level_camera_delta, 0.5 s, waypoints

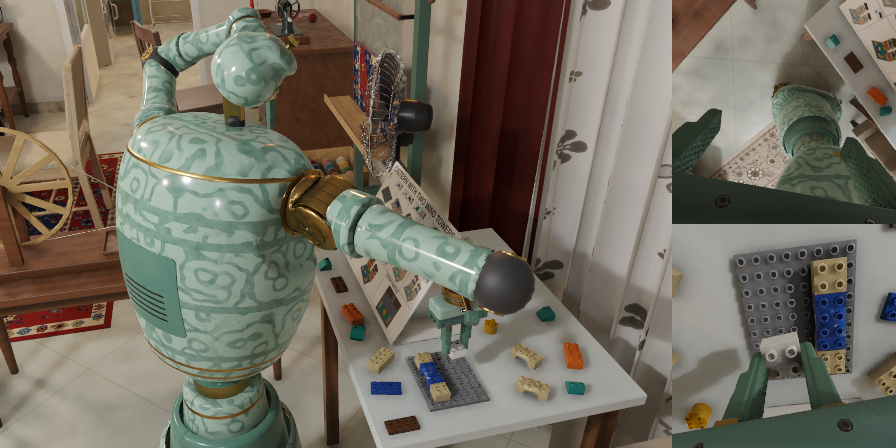R 238 854 1009, 1 100 -1, -94 1 -33, 31. L -203 502 1423, 0 100 0, 76 1 -65, 110. Base. Camera 932, -1 49 87, 100 1 0

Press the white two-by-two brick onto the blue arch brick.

R451519476500512501490 L500500500 B500500500
